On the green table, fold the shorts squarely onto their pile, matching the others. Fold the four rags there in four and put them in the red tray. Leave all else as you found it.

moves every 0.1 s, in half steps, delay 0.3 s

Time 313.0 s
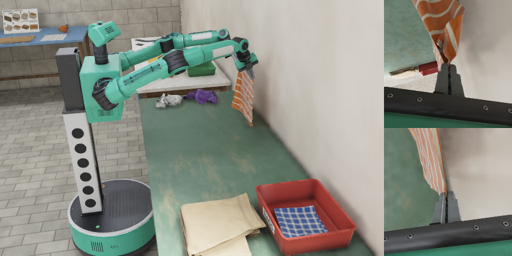C527 R576669721537589526590459513002e476625656 L567670785538562431590459513003e454649838

hold
hold
hold
hold
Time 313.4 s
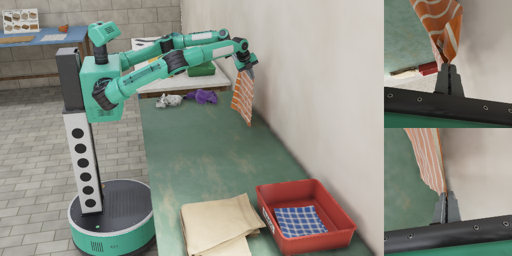C527 R576669721537589526590459513002e476625656 L567670785538562431591459513003e454649838

hold
hold
hold
hold
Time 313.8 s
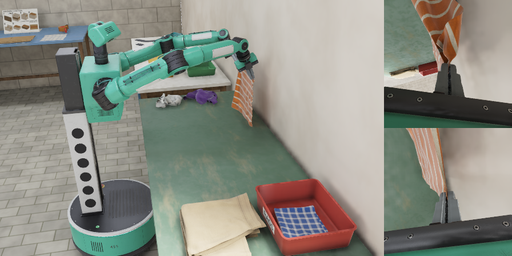C527 R576669721537589526590459513002e476625656 L567670785538562431591459513003e454649838

hold
hold
hold
hold
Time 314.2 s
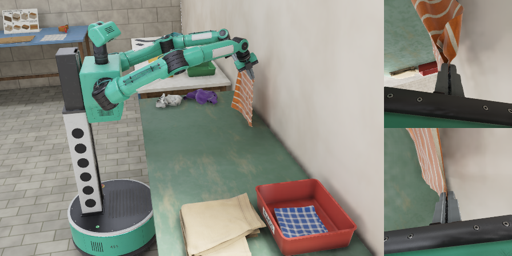C527 R576669721537589526590459513002e476625656 L567670785538562431591459513003e454649838

hold
R498508500500500498500 L496506500500496500500
R496518500500500496500 L496518500498492502500
R494530499501500492500 L494530501497486506500
R490536497501498488500 L490538501495482507500
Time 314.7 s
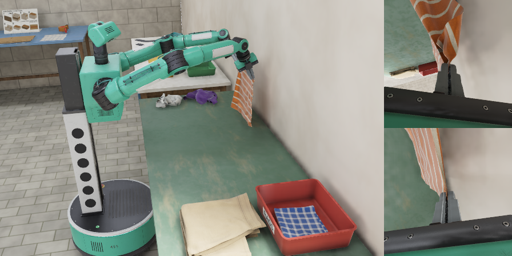C527 R576669721537589526590459513002e476625656 L567671785538562432590460514003e454649839

R480538496502500486500 L478538497496484502500
R469534492502500486500 L466534496496488496500
R451530492502500484500e484498448 L450528494499492492500e466502554
R438528493504498484500e483510436 L440526493499496490500e461498556
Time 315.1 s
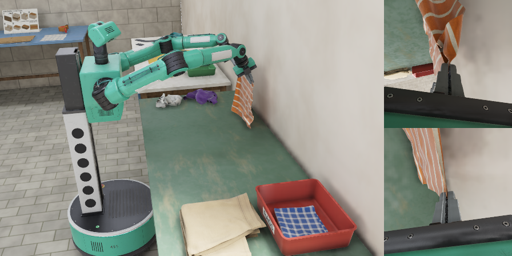C527 R574677721543586527587452513002e475625649 L565678784543562434590463524003e450652846

R439528491503498488500e487516440 L439526491501498490500
R445530492503500490500e489512454 L443530491501502488500
R449534492501500490500e492516461 L449532492503504488500
R448534494501500490500e492518463 L448534494503504488500
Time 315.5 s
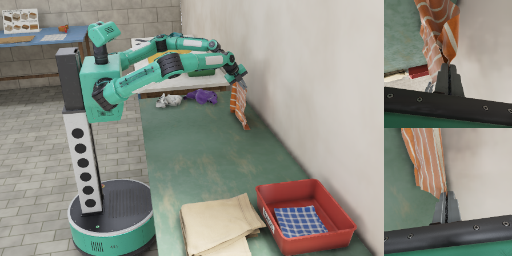C527 R563683719552580529581443512002e471625636 L554685783550558436586457528003e441651858

R446534494501500492500e494520465 L447532492503502488500
R447534492501500492500e496530463 L447534492504502486500
R449536492501500492500e496530465 L449534492505504489500
R451538492501500492500e495522473 L451538492505504491500
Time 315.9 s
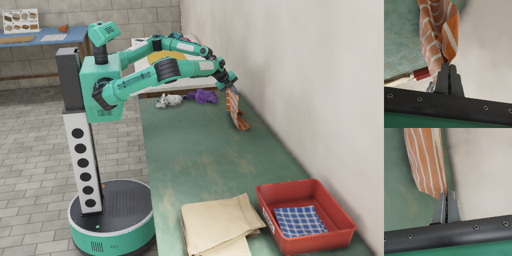C527 R553691718558576529577437511002e468627627 L544692782554555436582450526003e434652865

R450536494501500494500e496516479 L451538492505504491500
R450538494501498494500e496518479 L451538492503504488500
R455534493e498518484 L455532493503502490500
R460530493500500496500e500518486 L462528494503502492500
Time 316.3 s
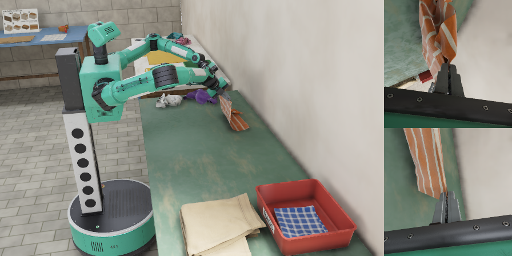C527 R542698716562573530574433511002e466632621 L533700780556553437579442522003e428652870

R472522497500500496500e503516492 L472520495503502494500
R480516498e503512494 L480516498502502496500
Re502506498 L488508499
R494502499
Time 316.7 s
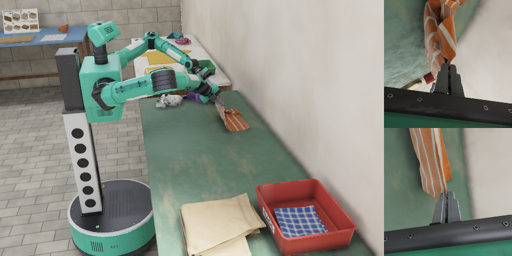C527 R535705715564571530571431511002e466635617 L526706779559551437575437519003e425649872

hold
hold
hold
hold
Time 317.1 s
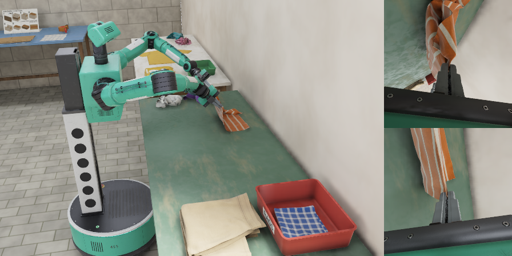C527 R534706715564571530571431511002e466636617 L525707779558551437575437518003e425649872

R498496500500500498500
hold
Le502524504
Le499548512
Le496564516
L498498500500500498500e496566514
Le499566508
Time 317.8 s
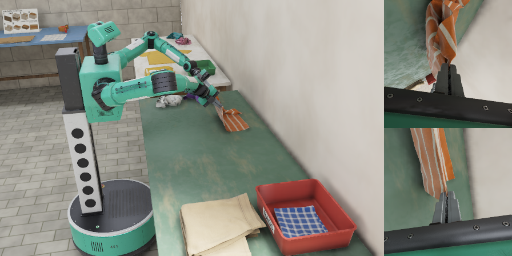C527 R534706715564570530571430511002e466636617 L524707779558551437575437518003e425653873

Le499568506
Le499568506
Re504500500 Le498566502
Le498570498
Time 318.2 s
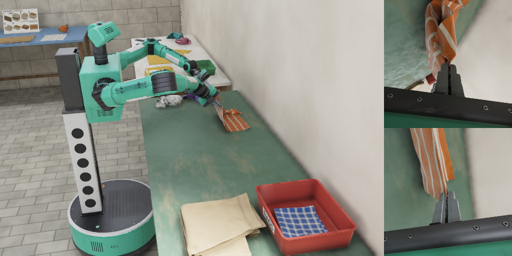C527 R534706715564570530571430511002e466636617 L525708779558551437575436518003e423666876

L498498500e498566496
Le501570490
Le501570488
Le502568484
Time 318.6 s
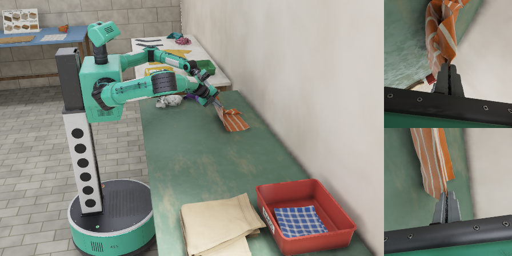C527 R534706715564570530571430511002e466636616 L524707779558551437575436518003e422679876

R498500498 Le502566482
R492504497 L492504499502500500500
R484512496 L484512498504500500500
R472520497500502500500e502508496 L474518495508498501500
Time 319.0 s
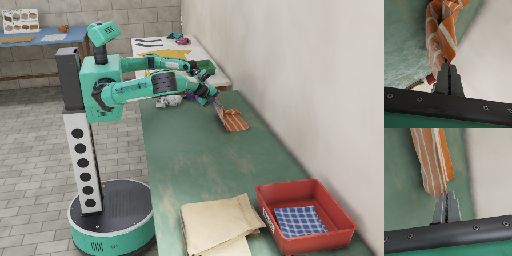C527 R534706715564570530571430511002e466636616 L524707779558551437575436518003e422693874

R464528496e504510498 L466528494510498501500
R457536493498502500500e504518496 L459536493512498501500e487512505
R451542492e505538489 L452540494514498504500
R449544492498502500500e506554481 L451542492514498504500
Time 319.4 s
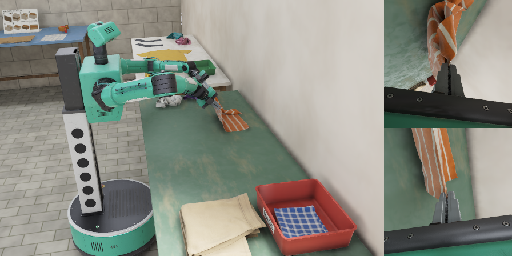C527 R530710714565570530571430510002e466638615 L521711778559554439575436516003e420695874

R449542492 L453542492516500504500
R451540492498502498500 L453542492518502504500
R450540494 L454540495521502507500
R452538494498502500500 L455542493525504511500
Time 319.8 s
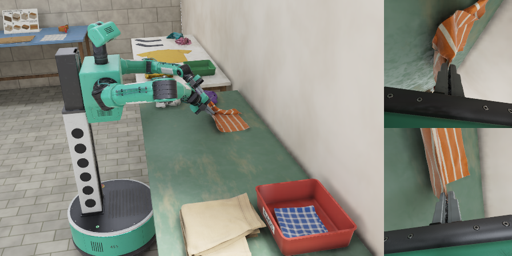C527 R519720712565571528571431510002e466647612 L510721777558561446577437510003e417697876

R453538492496504500500 L455540493529508513500
R453536492e511520509 L455540493531510514500
R454534495498502500500e511516511 L457536493531510514500
R458530495498502500500e509520507 L460534493531508514500
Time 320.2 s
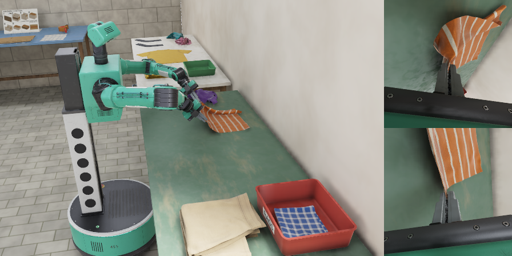C527 R510727711566571526571430510002e468653612 L502729776553571455580440500003e418697875

R462530496496502500500e511522507 L464530496531508514500
R466526496496502500500 L468526494526512515500
R470522495498502502500 L470522497524514517500
R474518495498502502500 L474518497522516519500
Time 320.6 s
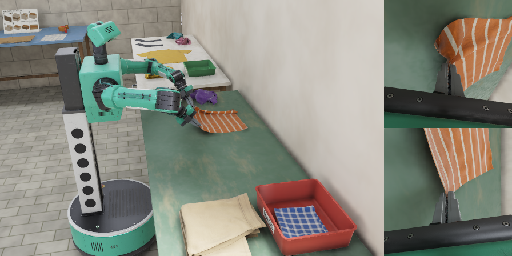C527 R501735710566571523571430510002e470657613 L493737774542586471585452480003e424696871

R476516497498502502500 L476514495522518521500
R478514497498502502500 L480514496520518522500e537482474
R480514498498502502500 L480514496520518522500
R482512498498502502500 L484514498520518520500
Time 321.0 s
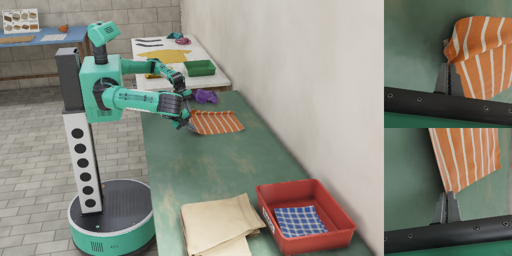C527 R496739709566572521572431511002e471661615 L488741773530593480587465465003e431694867

R484510498 L488514499520518520500
R488506499 L492514499516518520500
R492504499 L494512499512516518500
R494502499 L496510500509512513500
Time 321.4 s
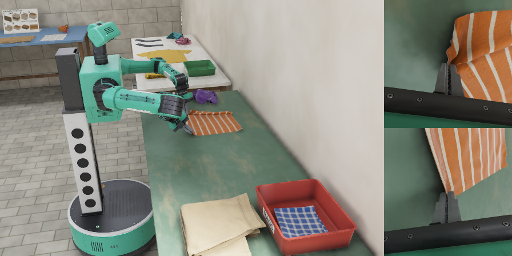C527 R492742709565574519573433511002e472663616 L485745773513599492585485450003e438691861

R494500499 L496510500507508509500
hold
hold
hold
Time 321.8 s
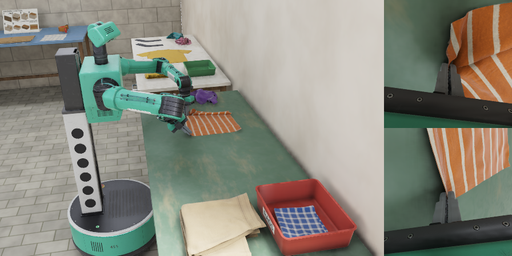C527 R491743708565574519573433511002e472664616 L484747773501600500580499440003e442690857

hold
R500496500500500500511 L494506503500500500510
R498494500500500500522e501490506 L489504507500500500522
R496492500e501488506 L487502509
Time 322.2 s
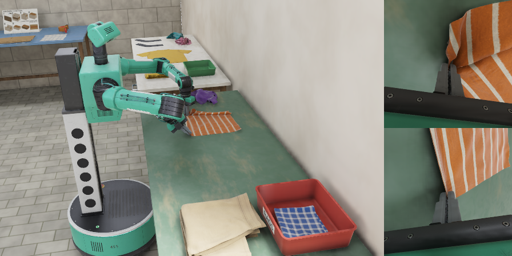C527 R491743708565574519573433511002e472664616 L484747773500600500580500440003e442690856

R486496498498500502500e502496502 L487500509500500500512
R482494498499500506500e498498502 L487500509
R478496497499500508500e498492498 L487500509500500500512
R474494497496502514500 L487500509
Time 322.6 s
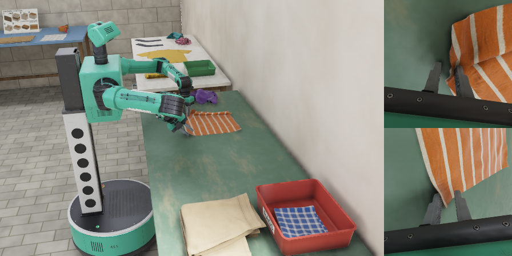C527 R491742708565574519573433511024e472662616 L483747774500600500580500440034e441690858

R470492497493504521500 L489500507500500500508
R476480497493504523500 L489500507
R482472498493502521503 L491498507
R496470500494502517500 L494490503
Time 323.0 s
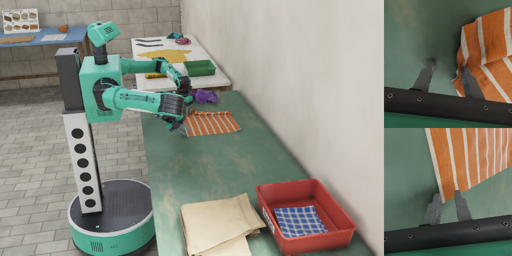C527 R486742707559579516578439511024e472659617 L480747775500600500580500440056e439690860

R510470501494502515506 L496480502500504500496
R524460501492502515500 L498464500500508500500
R532450502492502519505 L498452500500510500496
R538450504491502523500e495454511 L500450498500514500500
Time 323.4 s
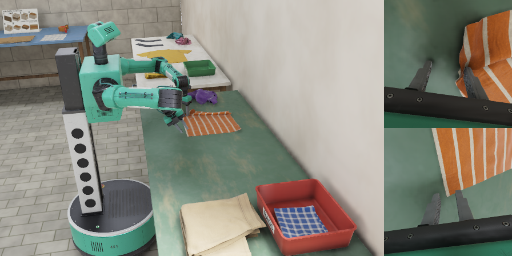C527 R484737707547587512587452512031e471652616 L479746776500600500580500440056e439689861

R542460505491502523500e500464518 L500456500500518500497
R543474507494502517500e504480515 L502466502500524500500
R541486507496502514500e508496515 L504474502500530500496
R540490505499500510500e508500515 L508474503500534500500
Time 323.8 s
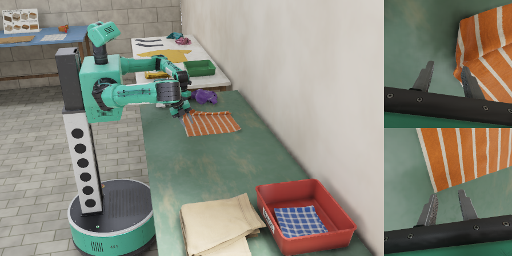C527 R491727708534594506593466514036e469643618 L479737776500600500574500433046e440684861

R538492504499500510503 L511476505500536500497
R538492506499500510500 L515478508500534500500
R538494506499500510500 L517480508500534500496
R536494506499500508500 L521480510500534502500
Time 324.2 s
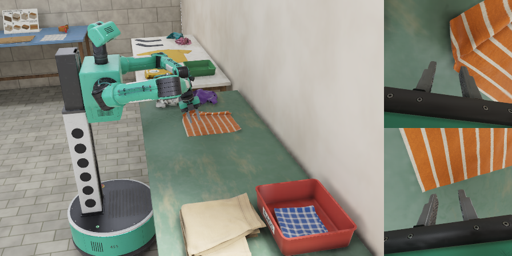C527 R500724709524597504596476514037e471642621 L481731777500600500557500418039e440681861

R536494506499500508500 L525482511500534500497
R534494506499500510500 L529484511500534500500e504484498
R534496506497500510503 L531486514500534500496
R532496506497500510500 L532486516500534500500
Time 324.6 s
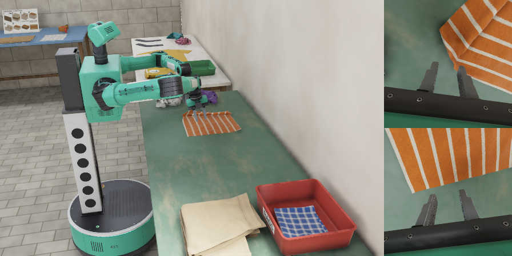C527 R508723710517599503597483514039e473643624 L485727779500600500535500406032e440679861

R529496507499500510500 L534490518500534500496
R528496505499500510500 L540492519500534500500
R526496505499500508500 L542492519500532500500
R523496507499500508500 L538492517500530498500
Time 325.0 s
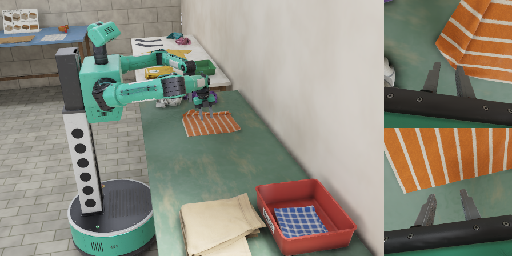C527 R515723712509600501599491515042e476644629 L492725782500600500511500401024e441677860

R517498506499500506500 L532494516500526498497
R512500503500500504500 L525496511500520498500
R508498501500500504500 L517498508500514500500
L508498503
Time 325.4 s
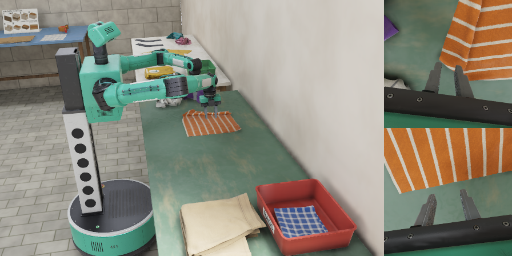C527 R521722713502600501599498514042e478646633 L501724786500600500488500401021e443676859

R500498500
L498498500
hold
hold
